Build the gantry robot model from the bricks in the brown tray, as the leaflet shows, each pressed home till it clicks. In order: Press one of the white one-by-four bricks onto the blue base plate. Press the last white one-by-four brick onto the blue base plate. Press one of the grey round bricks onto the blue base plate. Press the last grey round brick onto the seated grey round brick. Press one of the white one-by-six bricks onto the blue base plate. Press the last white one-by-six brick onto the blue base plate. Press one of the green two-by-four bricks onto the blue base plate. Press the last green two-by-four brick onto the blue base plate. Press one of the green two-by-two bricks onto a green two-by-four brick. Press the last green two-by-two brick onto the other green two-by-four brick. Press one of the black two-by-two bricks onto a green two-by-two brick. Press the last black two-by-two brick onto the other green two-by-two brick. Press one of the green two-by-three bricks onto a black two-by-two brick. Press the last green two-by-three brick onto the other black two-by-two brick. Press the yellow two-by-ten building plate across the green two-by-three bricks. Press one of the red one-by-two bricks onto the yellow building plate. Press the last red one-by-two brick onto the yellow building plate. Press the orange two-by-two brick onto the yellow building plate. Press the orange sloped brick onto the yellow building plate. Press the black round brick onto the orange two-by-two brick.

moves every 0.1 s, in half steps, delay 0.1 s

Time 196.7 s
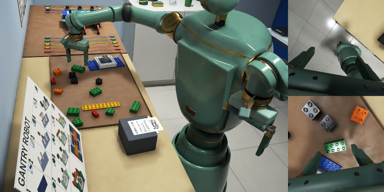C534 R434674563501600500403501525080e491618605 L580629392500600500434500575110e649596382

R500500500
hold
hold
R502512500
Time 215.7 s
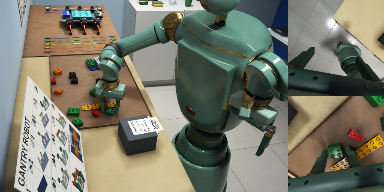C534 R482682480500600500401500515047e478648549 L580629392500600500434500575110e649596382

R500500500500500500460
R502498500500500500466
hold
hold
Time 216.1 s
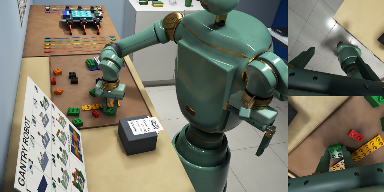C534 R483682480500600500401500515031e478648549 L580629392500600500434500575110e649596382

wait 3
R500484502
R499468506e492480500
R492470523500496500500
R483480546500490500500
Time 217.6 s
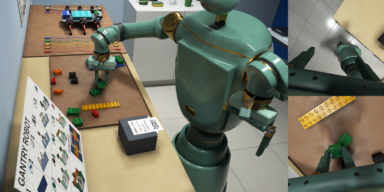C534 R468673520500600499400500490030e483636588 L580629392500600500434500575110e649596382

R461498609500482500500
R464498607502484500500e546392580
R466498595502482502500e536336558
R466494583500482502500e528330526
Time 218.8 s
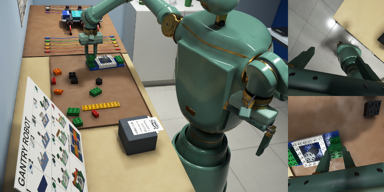C534 R449671576500600500410500457030e504590613 L580629392500600500434500575110e649596382

hold
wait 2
R500500498
hold
hold
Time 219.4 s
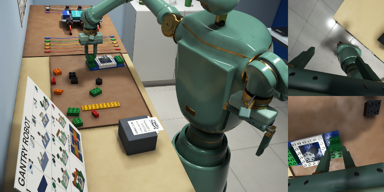C534 R449671576500600500410500457030e504590613 L580629392500600500434500575110e649596382

hold
R497506504
R495512505502500498500
R497512504
R500508502
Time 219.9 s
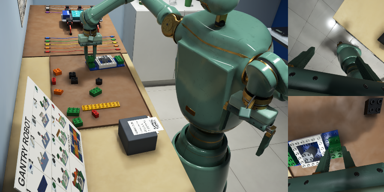C534 R448673576501600501410501457030e503591613 L580629392500600500434500575110e649596382

R502506500
R502506500
R500510500
R500512500
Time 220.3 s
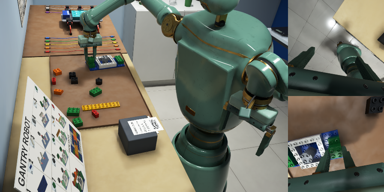C534 R448675576501600501410501457030e503592613 L580629392500600500434500575110e649596382

R500520500
R500526502
R500522500500500500500
R500520500
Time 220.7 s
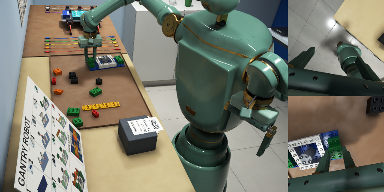C534 R448675576500600501410500457031e502593613 L581629391500600500434500575110e649596382

R500514500
R500508500
R500506500
hold
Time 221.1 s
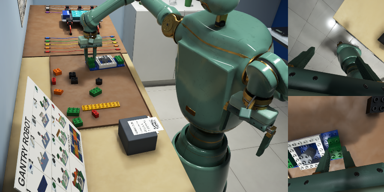C534 R448675576500600501410500457030e503592613 L580629392500600500434500575110e649596382

hold
R500500500500500500500
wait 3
R500500500500500500515
R500500500500500500508
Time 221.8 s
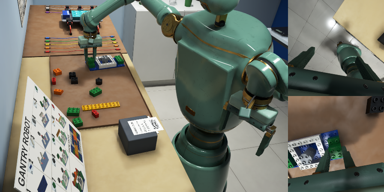C534 R448675576500600501410500457030e503592613 L580629392500600500434500575110e649596382

hold
hold
R502490500
R502466500
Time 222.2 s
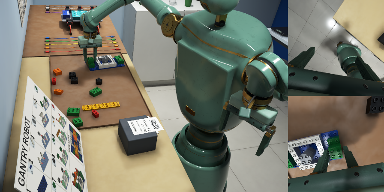C534 R448675576500600501410500457038e503592613 L580629392500600500434500575110e649596382

R501456492
R501470472498500498500
R503492442498498498509
R504502413
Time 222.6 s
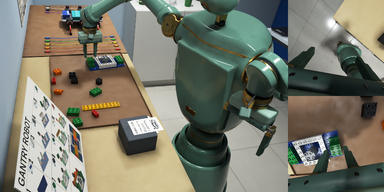C534 R448669574500600501410501457038e503590612 L580629392500600500434500575110e649596382

R509502398500498498500
R509504408e458674474
R505506421e465666457
R501502411498498502500e458620433
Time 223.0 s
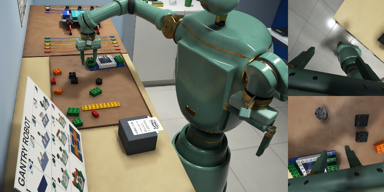C534 R449670552501600501411501455047e493622606 L580629392501600500434501575110e649595382

R505504395500496500500
R506504379
R507502377500496502500
R507504377
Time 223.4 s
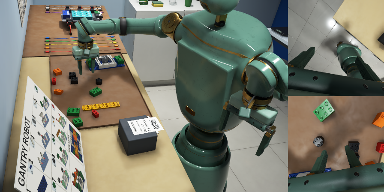C534 R450670533501600501411501454047e485634592 L580629392501600500434501575110e649595382

R506504379500498500500e463526393
R508504379498498500500
R508506379498498500500e477504396
R508506379498498500500e481496393
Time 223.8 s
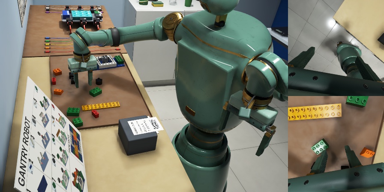C534 R451671506500600501412501452047e476639569 L580629392501600500434501575110e649596382

R508504381498498502500e492502391
R506506381498498502500e503506385
R506506383498498502500e514504385
R508508392498496500500e520502392
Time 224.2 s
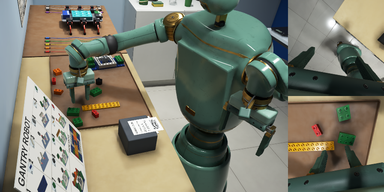C534 R452672480500600501413501451047e474638544 L580629392501600500434501575110e649595382

R508508414e520500414
R504506444e519500443
R501504474498500502500e511502474
hold
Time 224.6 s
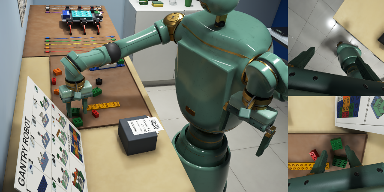C534 R453673461501600501414501449047e478638525 L580629391501600500434501575110e649595382

hold
hold
hold
hold
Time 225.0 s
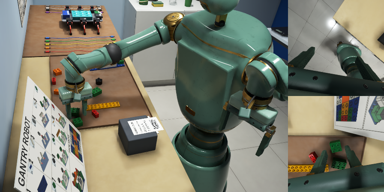C534 R453674460500600500414500449047e479638524 L580629392500600500434500575110e649595382

R500498502
hold
R500498502
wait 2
R502516500
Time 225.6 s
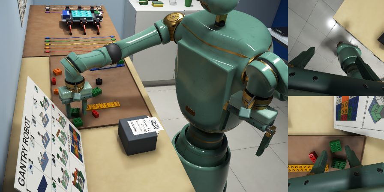C534 R453674460500600500414500449047e479638525 L580629392500600500434500575110e649595382

R502532500
R500536500500498500500
R500528500
R502516500
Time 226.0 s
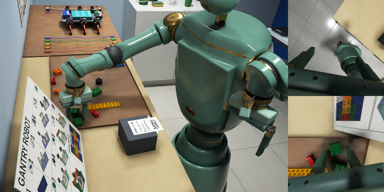C534 R453679460500600500414500449047e480641524 L580629392500600500434500575110e649595382

R502508500
R500504500
hold
hold
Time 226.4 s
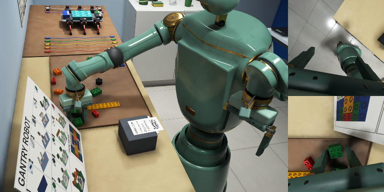C534 R453682460500600500414500449047e481643524 L580629392500600500434500575110e649595382

R502498502500500500460
R502498502500500500460
R500498500500500500466
hold
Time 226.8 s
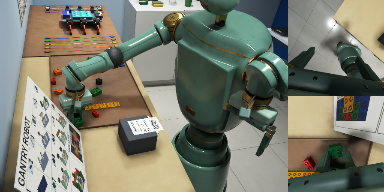C534 R453682460500600500414500449031e481643525 L580629392500600500434500575110e649595382

hold
hold
R502474502
R501452506
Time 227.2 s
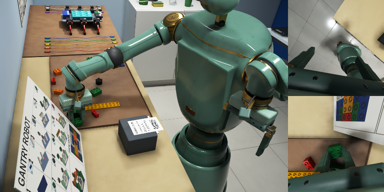C534 R453682460500600500414500449030e481642524 L580629392500600500434500575110e649595382

R505458525
R513474551500502500500
R519486585
R526490613500502498500
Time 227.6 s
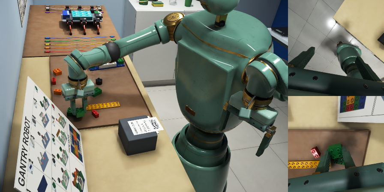C534 R454673467499600499414499449030e477639531 L580629391500600500434500575110e649595382

R527494625
R529498628503502496500e500496628
R531498628e511494626
R531498626502504498500e521486628
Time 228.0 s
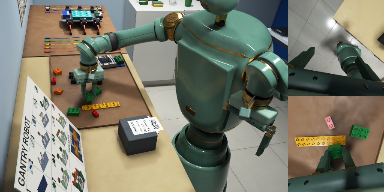C534 R460672494499600499413499450030e474639558 L580629392500600500434500575110e649596382

R529498626e533478628
R529498628500502498500e545468629
R529498629500502498500
R527500629500504498500
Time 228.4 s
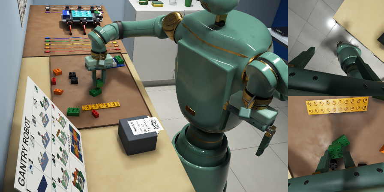C534 R467672521499600499412499452030e482635586 L580629392500600500434500575110e649595382

R528498623
R527496617e578320592
R525494619502500500500e588308561
R523494624e604336542
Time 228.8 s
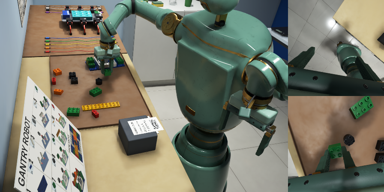C534 R473672547500600500411500454030e497608611 L580629392500600500434500575110e649595383

R527496627500502500500e609380529
R527496627500502500500e608418522
R527496627502502500500e603446517
R527496625502502500500
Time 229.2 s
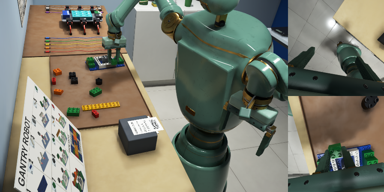C534 R479671574500600499411500455030e519581618 L580629392500600500434500575110e649596382

R522498600
R517502572
R508502542
R503500517
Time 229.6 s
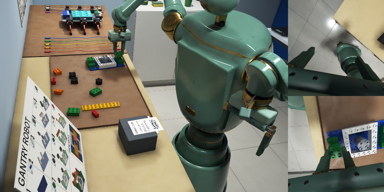C534 R484671593500600499410500456030e536576620 L580629392500600500434500575110e649596382

R502500502502500500500
hold
hold
R500506498500502498500
